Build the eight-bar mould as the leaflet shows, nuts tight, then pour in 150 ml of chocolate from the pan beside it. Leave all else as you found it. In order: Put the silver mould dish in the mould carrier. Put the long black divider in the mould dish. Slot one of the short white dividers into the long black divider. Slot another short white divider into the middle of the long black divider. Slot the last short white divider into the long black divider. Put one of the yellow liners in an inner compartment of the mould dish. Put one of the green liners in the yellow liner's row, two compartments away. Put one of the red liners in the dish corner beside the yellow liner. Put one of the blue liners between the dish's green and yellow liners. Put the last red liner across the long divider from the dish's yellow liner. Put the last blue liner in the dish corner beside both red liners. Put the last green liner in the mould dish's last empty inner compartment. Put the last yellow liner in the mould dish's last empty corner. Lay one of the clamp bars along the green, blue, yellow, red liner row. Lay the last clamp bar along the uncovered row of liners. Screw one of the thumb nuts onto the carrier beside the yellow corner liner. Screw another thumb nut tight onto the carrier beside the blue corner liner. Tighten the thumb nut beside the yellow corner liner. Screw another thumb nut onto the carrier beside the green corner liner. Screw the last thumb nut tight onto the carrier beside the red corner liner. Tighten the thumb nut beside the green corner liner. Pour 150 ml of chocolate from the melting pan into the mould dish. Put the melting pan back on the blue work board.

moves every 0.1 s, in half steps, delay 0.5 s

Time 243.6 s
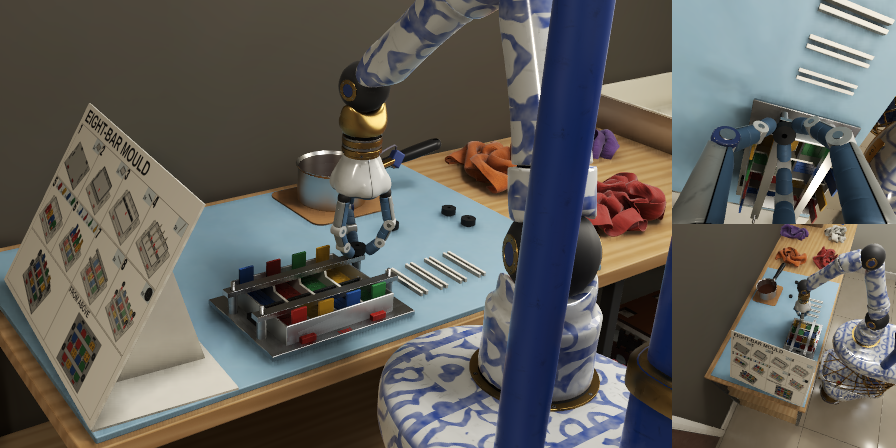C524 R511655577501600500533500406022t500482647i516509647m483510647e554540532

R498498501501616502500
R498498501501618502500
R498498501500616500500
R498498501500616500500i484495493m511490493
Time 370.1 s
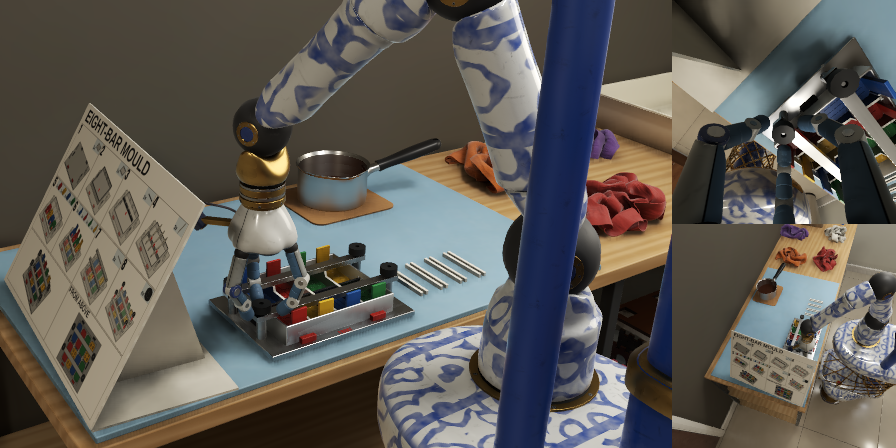C524 R478655529501600500547499588038t500473647i523513647m477514647e533539502

R500500500499390498500
R500500500499388498500
R501500502499390498500
R501498502500390500500
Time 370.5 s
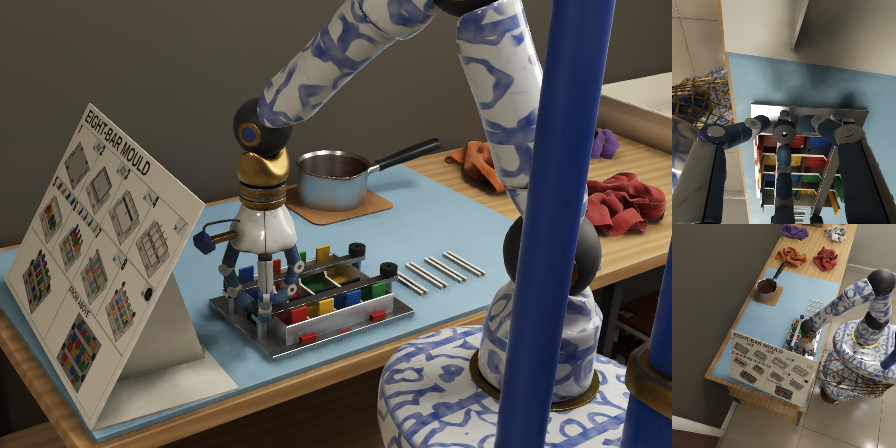C524 R478655529501600500465500594038t500473647i523513647m477514647e534538505

R500500500500388500500
R500500500499388498500
R500500500499390498500e498500505
R500500500500390500500
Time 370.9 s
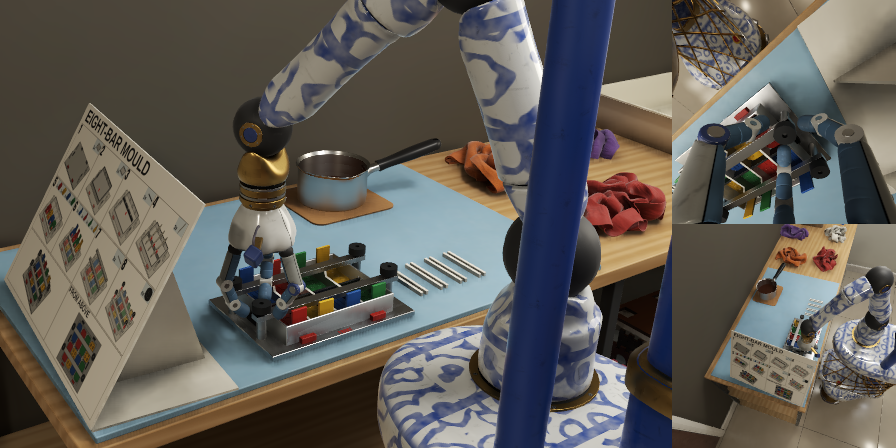C524 R478655529501600500407500536038t500473647i523513647m477514647e535538508

R500500500500390500500
R500500500502390499500
R500498500502388499500
R500498500499390498500
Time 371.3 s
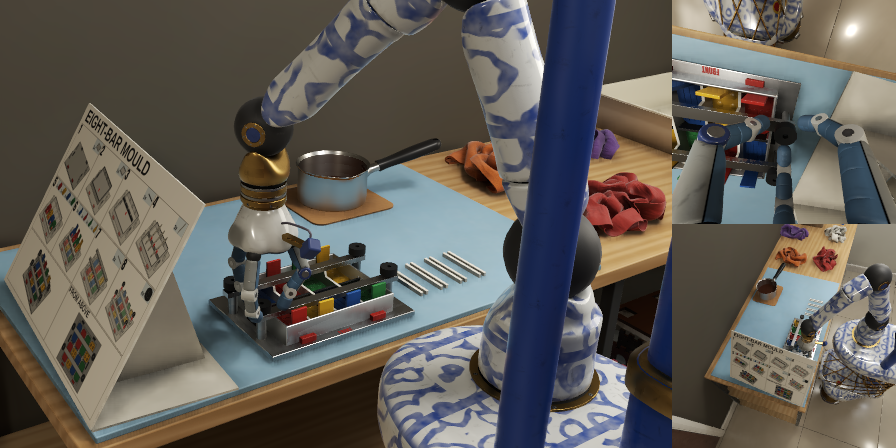C524 R478655529501600500411501454038t500473647i523513647m477514647e536538511

R500500500499390498500
R500500500500388500500
R500500500500392500500
R501500502500408500500
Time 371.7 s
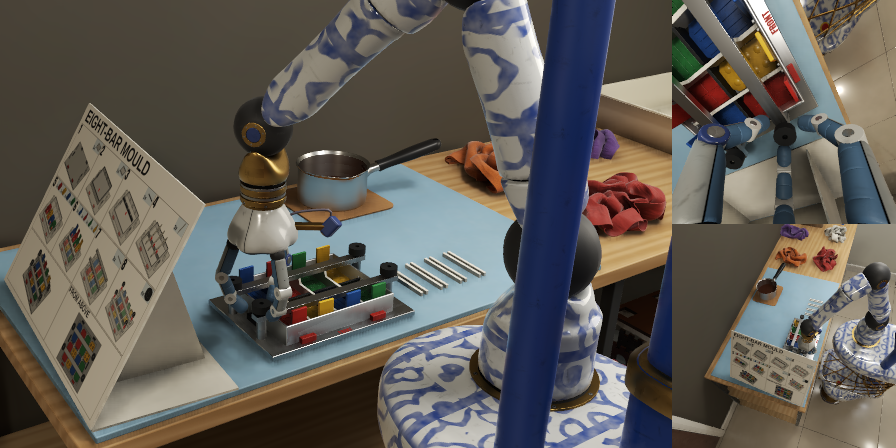C524 R478655529500600500475501403038t500473647i523513647m477514647e537538513

R501500502500430500500
R502500499500464500500
R500500500500488500500
hold
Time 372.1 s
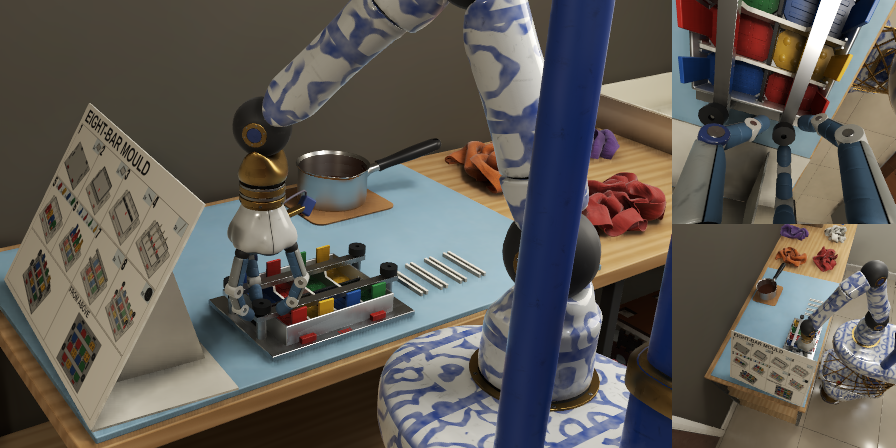C524 R478655529500600500556500417038t500473647i523513647m477514647e538539516

hold
R500498500500502500500t500503500i497499500m502498500
Rt500505500i496497500m504497500
R500500500500502500500t500505500i496497500m504497500
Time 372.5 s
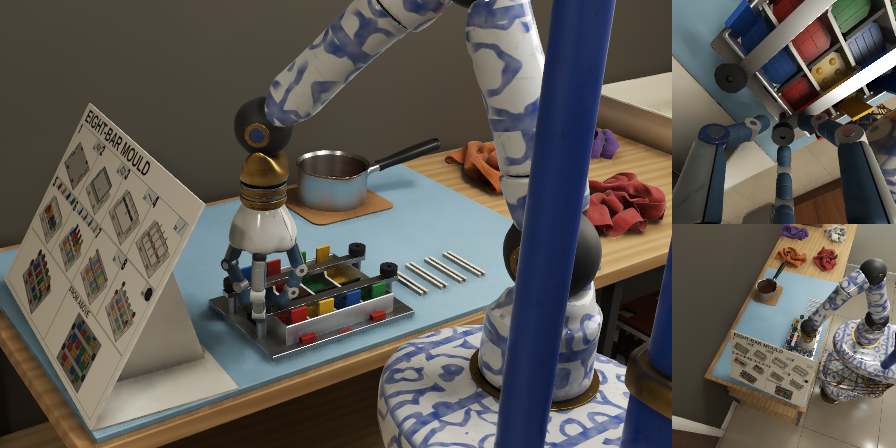C524 R478655529500600500585500448038t500473647i523513647m477514647e538539518

Rt500505500i496497500m505498500
R502500499500502500500t500505500i495498500m505498500
Rt500505500i495498500m505498500
R500500500500504500500t500501500i495498500m505497500
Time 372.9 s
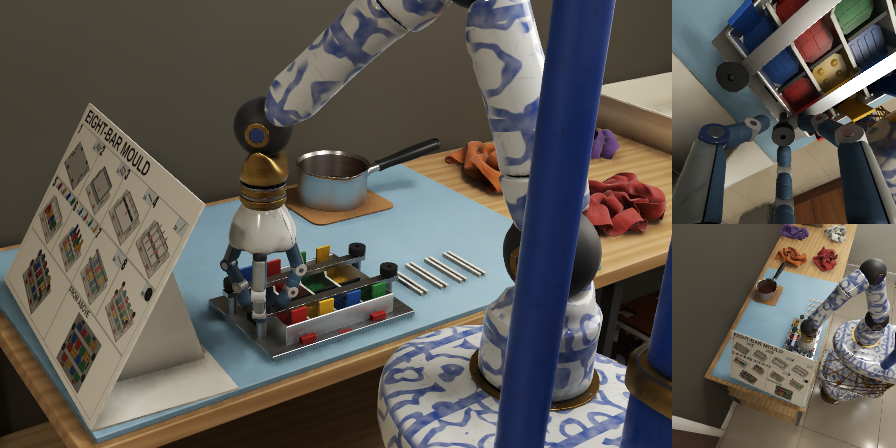C524 R478655529500600500585500448036t500474647i522513647m477513647e538539518

R500500500500508500500i498499500m500500499
R500500500500518500500t500509496i490494494m511493494
R500500500500532500500t500518492i480489488m520488488
R500500500500554500500t500520490i477487485m523486485
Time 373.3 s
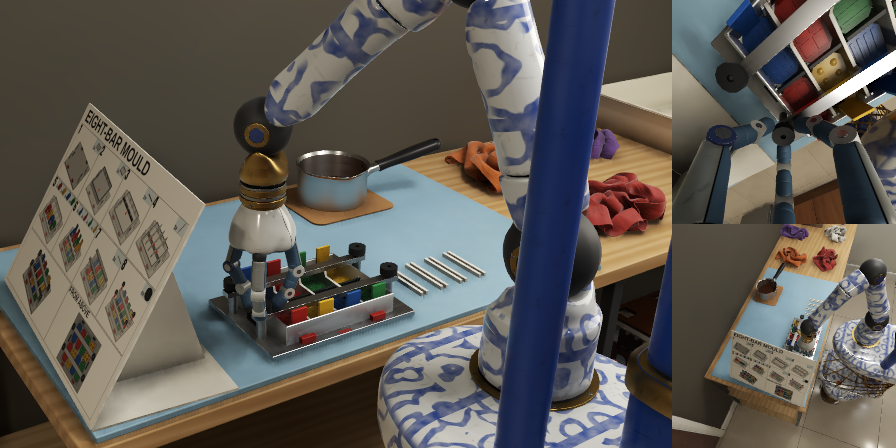C524 R478655529500600500584500447024t500480647i517510647m482510647e538539517

R500498500500576500500t500515493i481491489m519488489
R500498500500594500500t500516492i480491488m519486488
R500498500501606502500t500518491i477490486m522485486
R500498500501612502500t500520489i475488483m524483483
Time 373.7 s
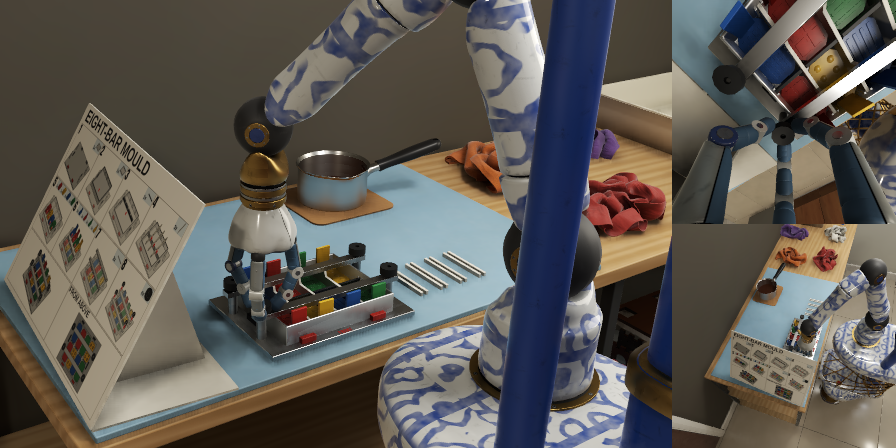C524 R478655529500600500578500438021t500481647i515508647m484510647e538539517

R500498500500614500500i473488482m525483482
R498498501498612501500m525482482
R498498501501612502500
R499498503501614502500
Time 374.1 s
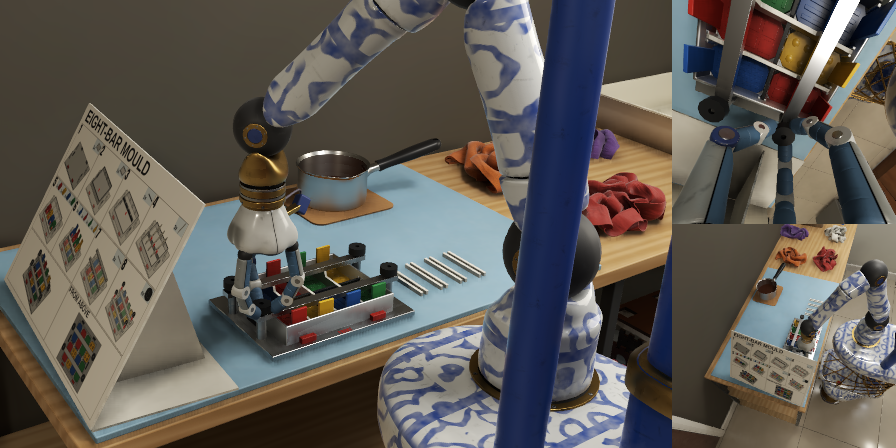C524 R478656529501600500529500404019t500483646i515507646m484510646e537538515

R499498503500614500500e495500480
R499498503500614500500
R499496503501612502500
R500496504501612502500
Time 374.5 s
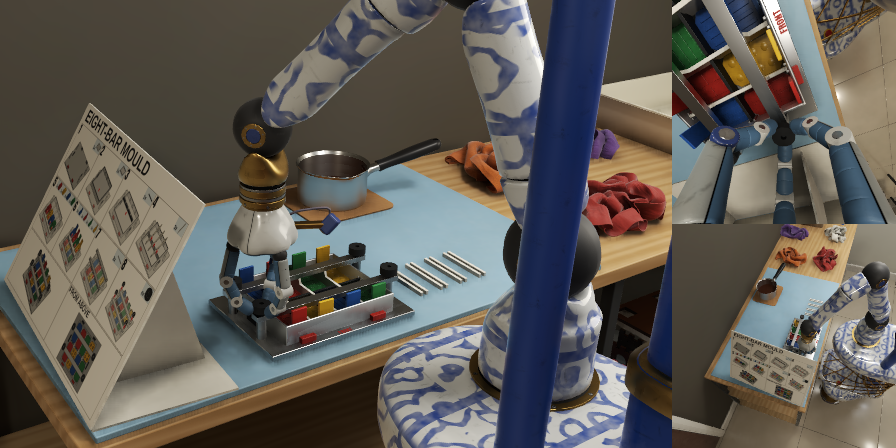C524 R478656529501600500446500416019t500483646i515508646m484510646e536538512

R502498503501614502500
R502498503500614500500
R502496503500612500500i472489482m524481482
R502496503500612500500
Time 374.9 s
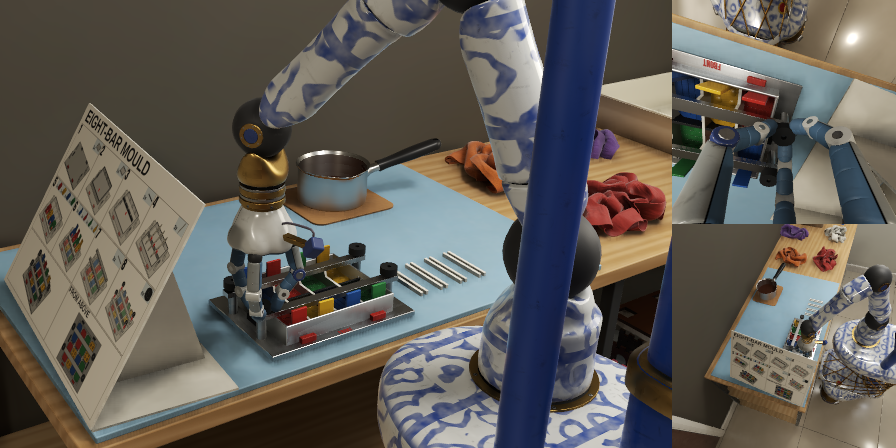C524 R478656529501600500401501486019t500483646i515508646m485510646e535538508

R504498503501614502500
R504498503501614502500
R504496503500614500500
R505496502500612500500
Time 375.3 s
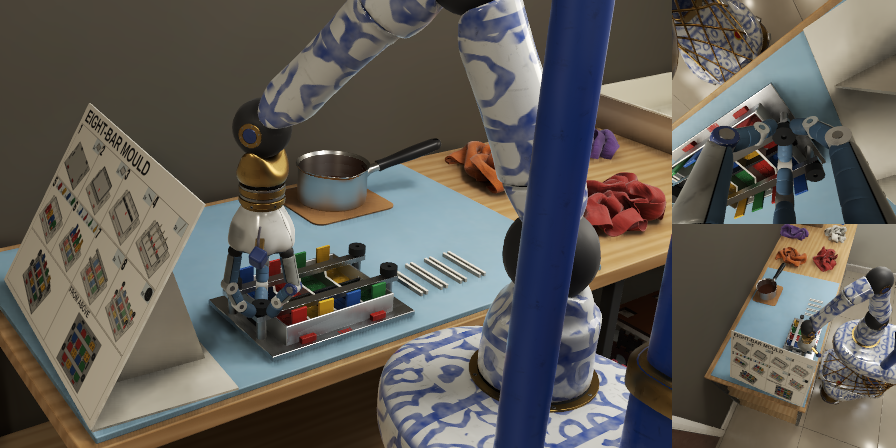C524 R478656529501600500424501565019t500483646i515507646m485510646e534539506

R505498502500610500500i472490482e495500480
R504496500500592500500
R504496500500570500500
R504498500500540500500
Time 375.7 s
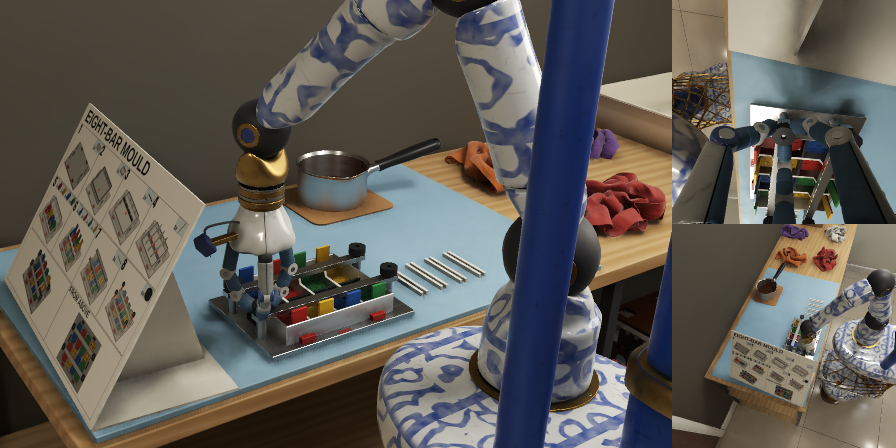C524 R478656529500600500500500600019t500483646i515508646m484510646e533539504

hold
hold
R503496498500536500500t500522488i469490480m526480480
R503496498500572500500t500523487i468489478m528479479
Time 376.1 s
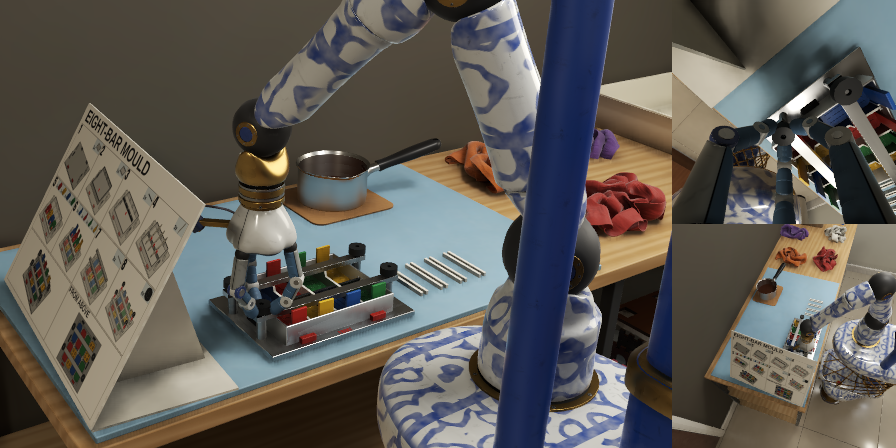C524 R478656530500600500568500573019t500483646i515507646m484510646e532539500

R503496498499586498500t500524486i467489477m528479478
R503496498499582498500m528478478
R503496498500552500500
hold
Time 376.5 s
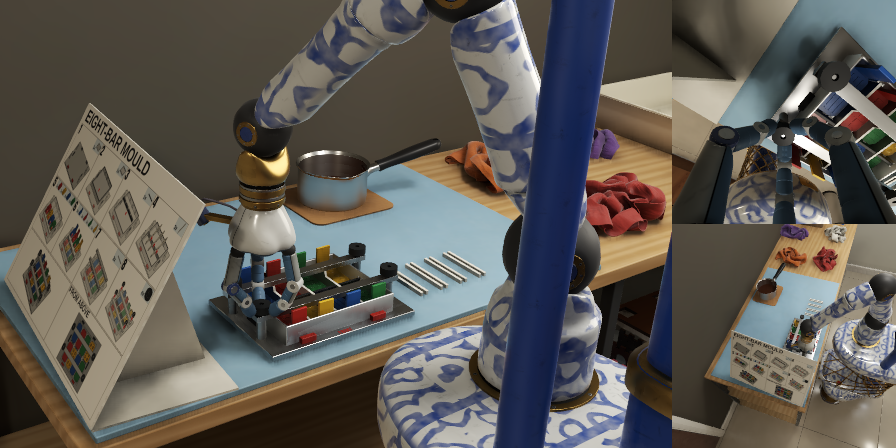C524 R478656530500600500579500562019t500483646i515507646m484510646e532539500

Ri465493476m525476478
hold
R502496499500506500500
R502496499500530500500i464494477m525475478
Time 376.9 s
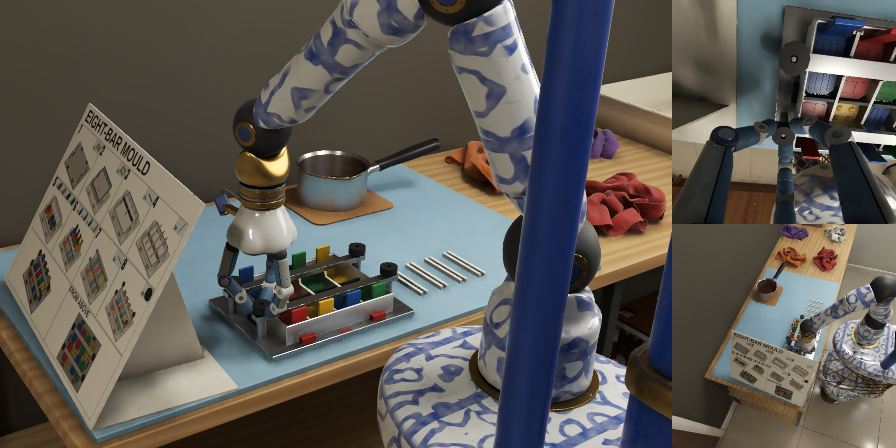C524 R478656530500600500600500508019t500483646i516506646m486511646e531540497

R502496499499550498500
R502496499499538498500
R502496499500516500500m524474477
Ri463495476m524473477
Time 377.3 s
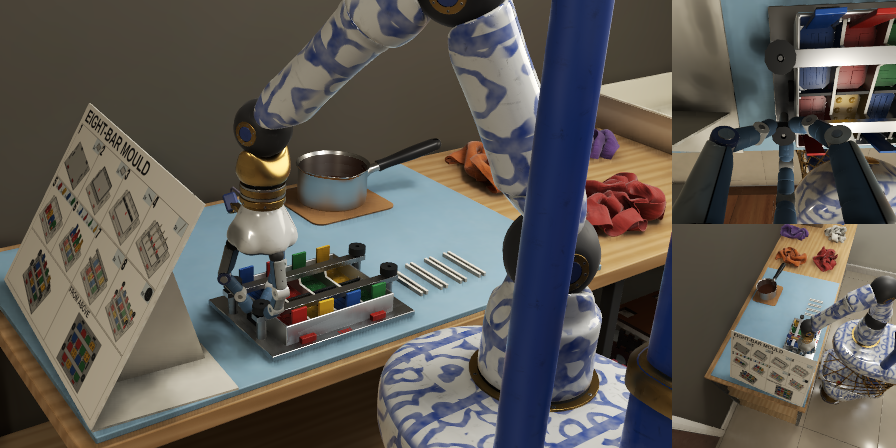C524 R478656530500600500600500504019t500483646i516505646m486511646e531540497

hold
Rt501518491i470493482m522481483
Rt500506497i490498496m507492496
R502494499t500499500i501500500m499500500
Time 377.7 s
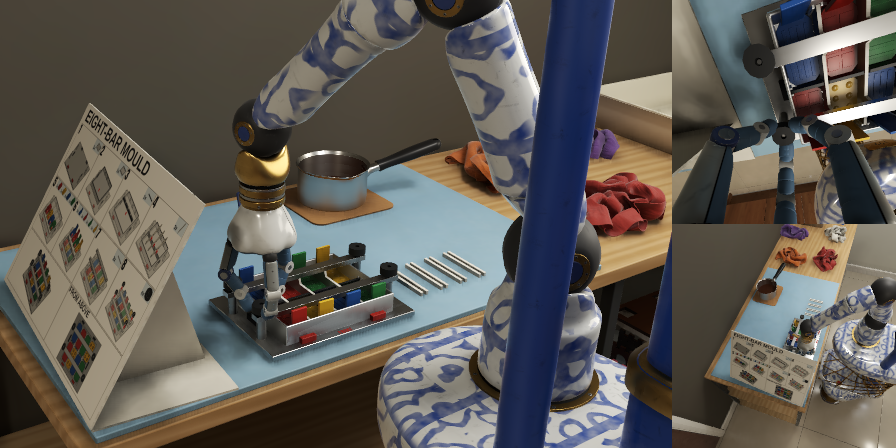C524 R478656530501600500598499479019t500483646i516505646m486511646e530540496

Rt500499500i501501500m499500500
Rt500499500i500502500m498501500
Rt500499499i500502499m498501499
Rt500495499i504505499m495502499
Rt500488499i510509499m489504500
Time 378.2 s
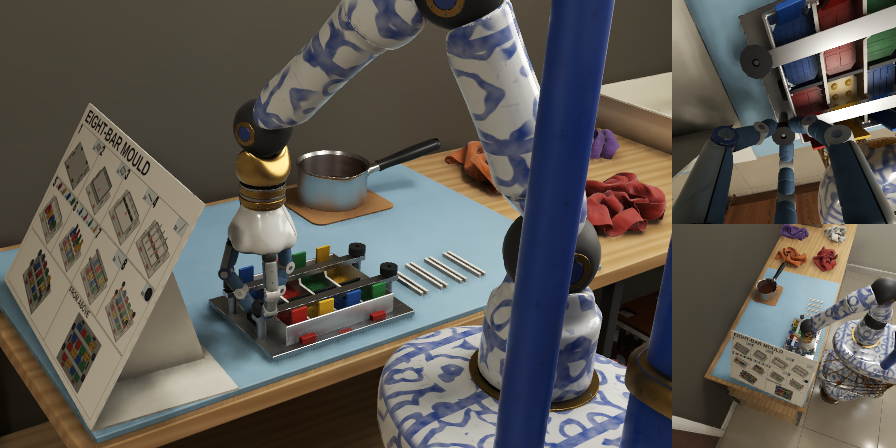C524 R478656529500600500598500478020t500482646i517505646m486512646e530540496

R502496499t500489500i509509500m489503501
R503478501500498500500t500493501
R506464503500492500500i502503501
R511468508500468500500
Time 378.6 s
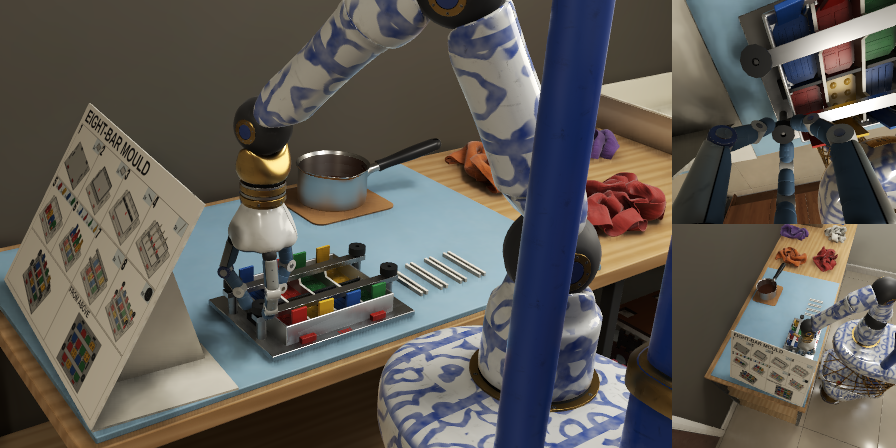C524 R478655529500600500598500478025t500479646i519507646m484513646e531540496

R516480512500442500500m499500500
R520486516501422497500
R524488519501410497500
R526490518500406500500
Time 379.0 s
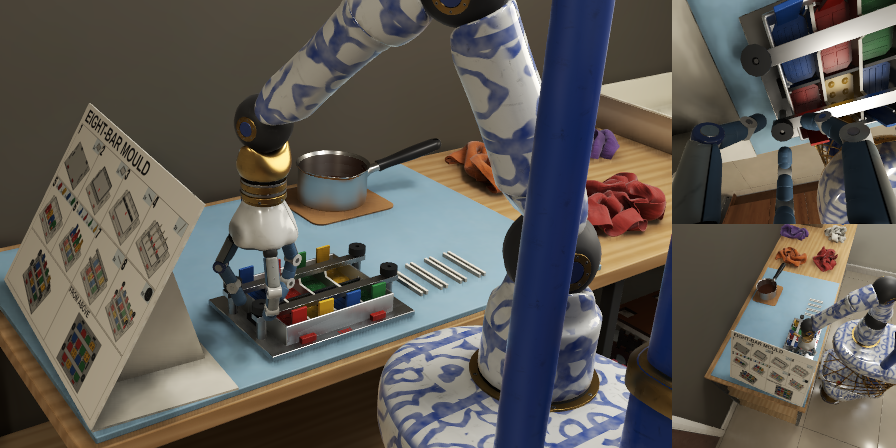C524 R479652529500600500598500480047t500468646i528515646m474516647e534538497

R527492519500404500500
R527492519500404500500
R526494518499406498500
R527494519499404498500
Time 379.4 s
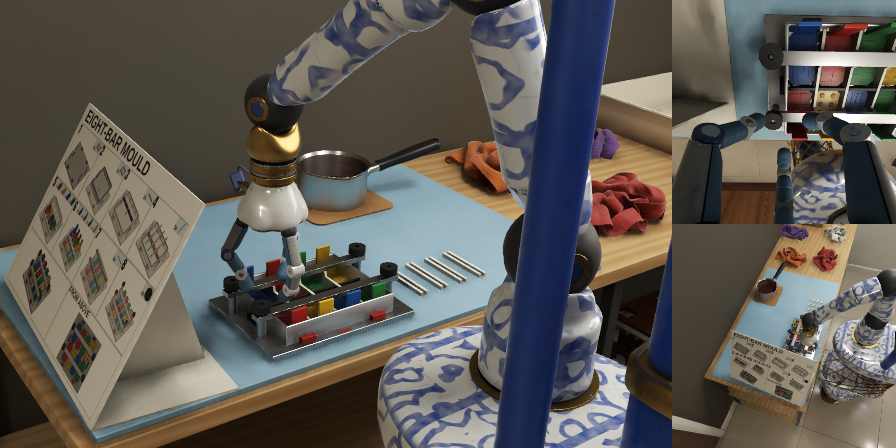C524 R482648532501600500596499527048t500468647i528516647m472516647e540536500

R527496519500404500500
R527496519500404500500
R527496519501404497500
R525496520501406497500
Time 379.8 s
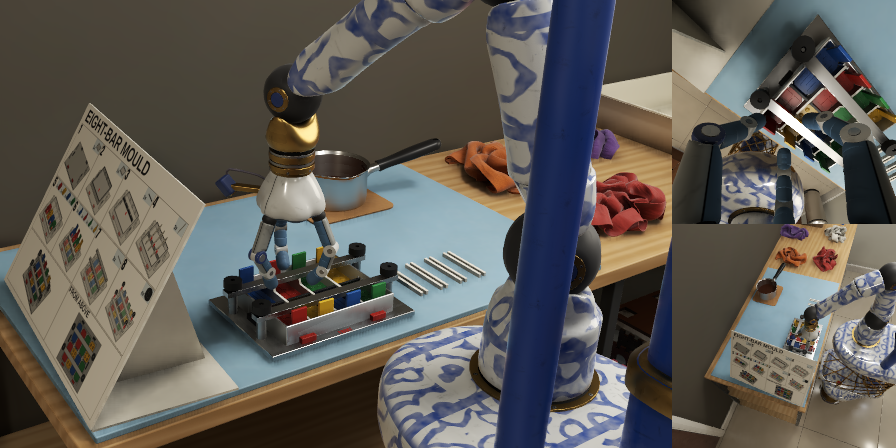C524 R488646536500600500554500584048t500468647i528516647m472516647e545535503

R527496519500404500500
R529496518500404500500
R527498519501404497500
R525498520501404497500
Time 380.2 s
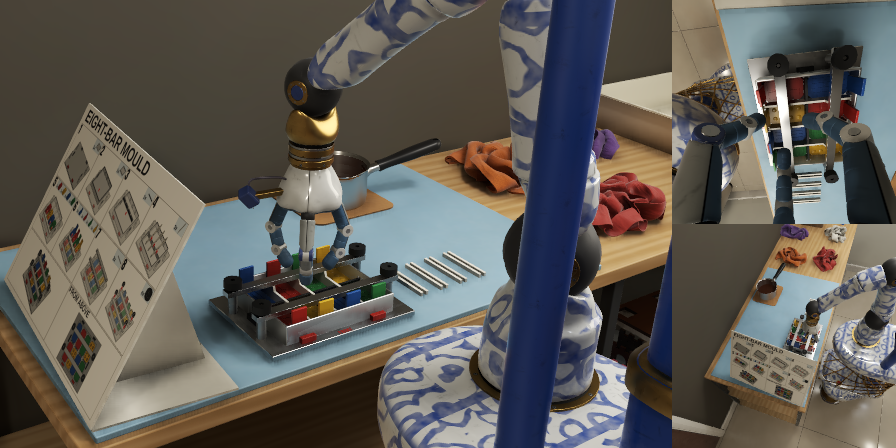C524 R494645540500600500484500599048t500468647i528516647m472516647e550534504

R527498519499404498500
R529498518500406500500
R527500519500406500500
R527500519501404497500
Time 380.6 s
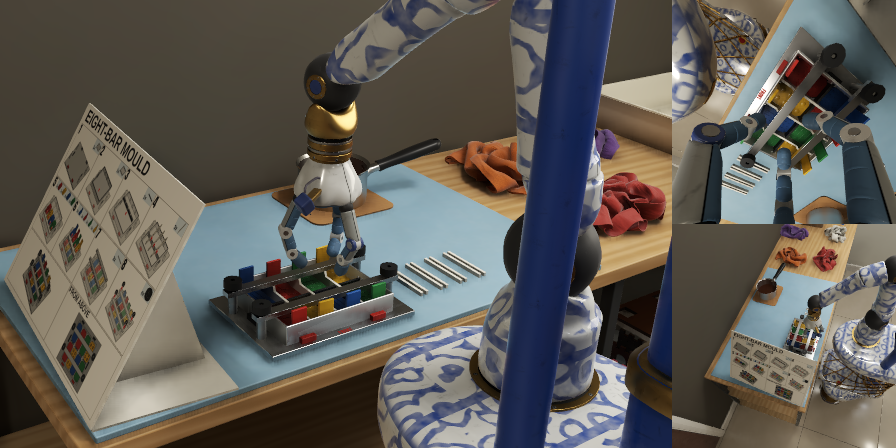C524 R500644545500600500423500563048t500468647i528516647m472516647e553533505

R527498519501404497500
R527500519500404500500
R527502519500404500500
R527502519502404499500
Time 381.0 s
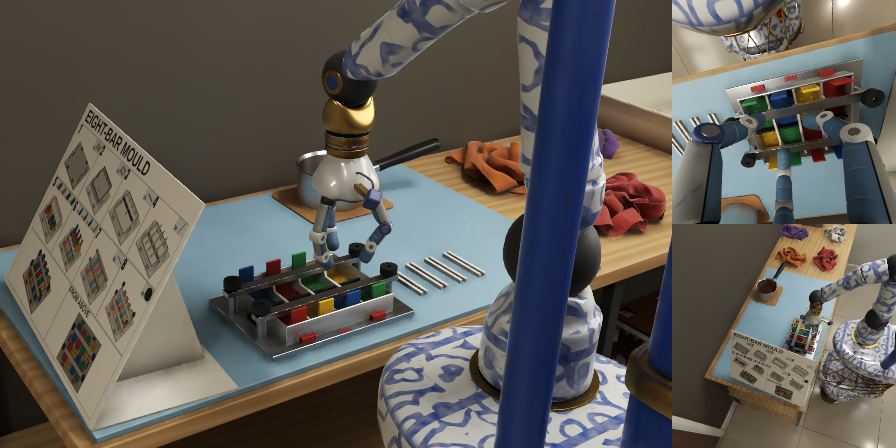C524 R506644549500600500400500496048t500468647i528516647m472516647e556533505

R527502519502404499500
R527504519501404497500
R526506518501406497500
R523508517500412500500
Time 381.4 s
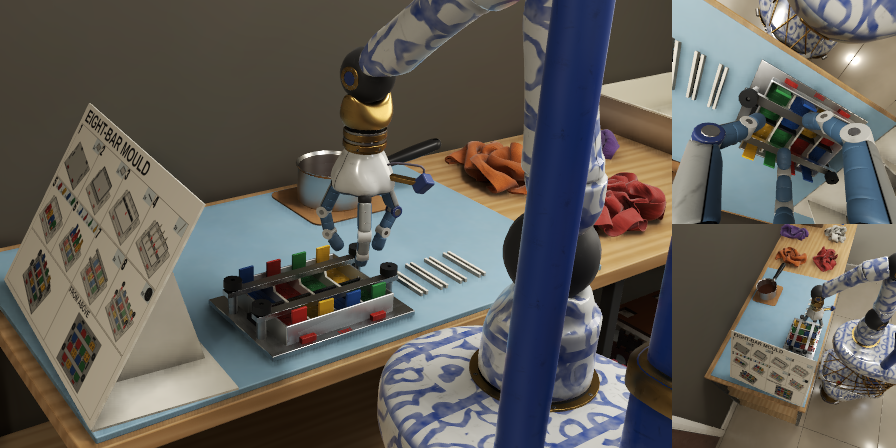C524 R512644553500600499428499430048t500468647i528516647m472516647e558533506

R521510513500426500500
R515516510500454500500
R508520507502480499500
R504514503
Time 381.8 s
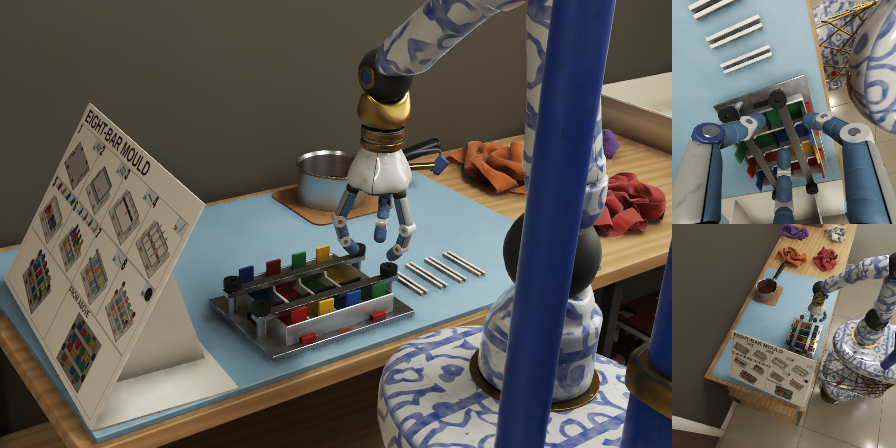C524 R518645557501600500493500400048t500468647i528516647m472516647e558533506

R503504501500500500500
hold
R500500500
hold
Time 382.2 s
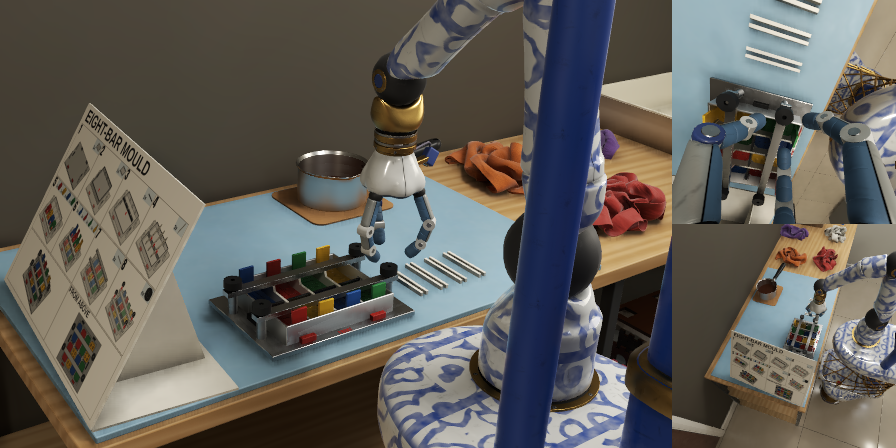C524 R522648560500600500538500407048t500468647i528516647m472516647e557533508

hold
hold
R498516501t500505500i495497500m504497500
R498530501
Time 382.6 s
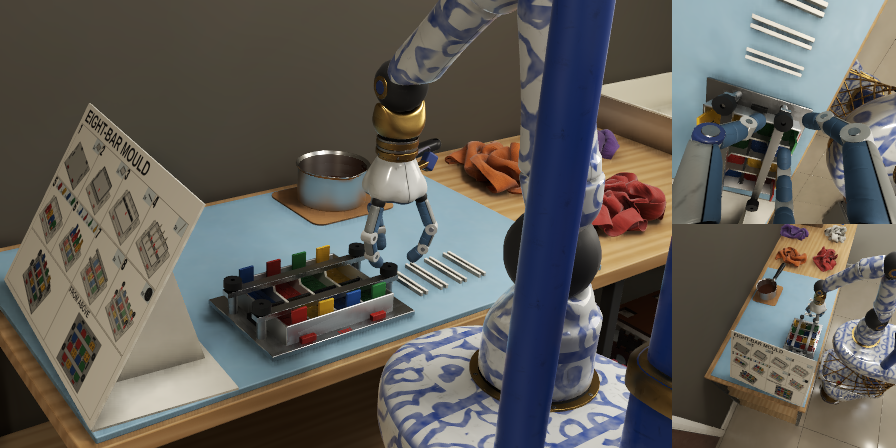C524 R522649560500600500538500408048t500468647i528516647m472516647e556533508

R498528501t500505500i495497500m504497500
R500520500t500505500i495497500m505498500
Rt500505500i495497500m505498500
R500504500t500505500i495497500m505498500
R502502499500502500500t500505500i495497500m504497500
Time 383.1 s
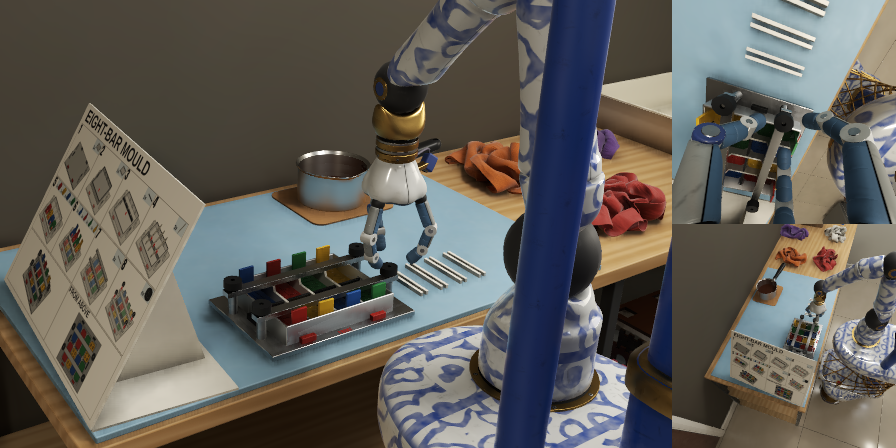C524 R522652560500600500538500408044t500470647i526515647m474515647e553534510

Rt500505500i495497500m504497500
R500500500500502500500t500505500i499500500m504497500
R498500501500510500500t500501500m505497500
R497500499500546500500t500500499i500500499m505497500
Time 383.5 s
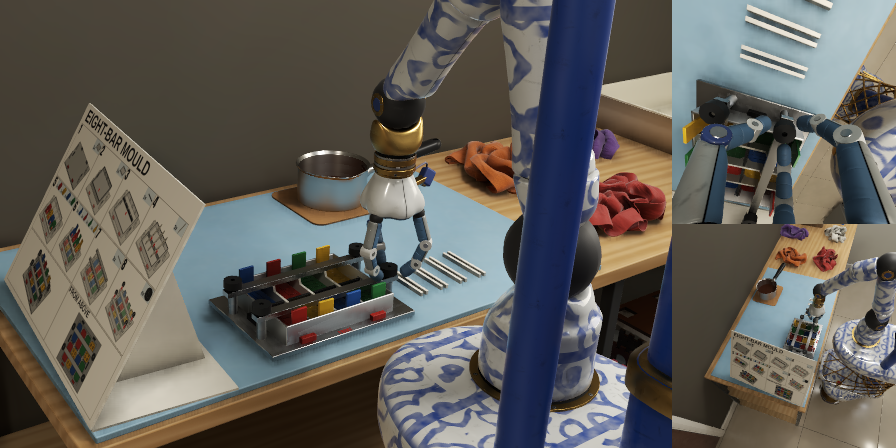C524 R522655560500600500538500408031t500477647i520512647m479512647e551534511

R499500498500576500500t500505498i493496497m504498498
R500500500500556500500t500510496i488493494m506494495
R503500501500522500500t500514494i484491492m510491492
Rt500512495i487492494m508491494
